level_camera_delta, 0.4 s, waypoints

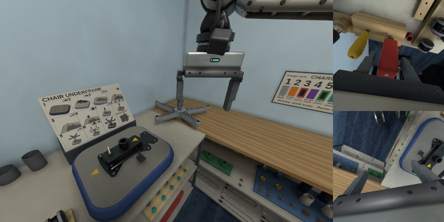R 95 117 261, 0 100 0, -100 0 3, 110. L -681 354 31, -24 93 -27, 76 0 -65, 64. Base. Head 2 27. Camera 548, 0 46 89, 100 0 0

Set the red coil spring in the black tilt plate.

R500500500 L533436517503515497482
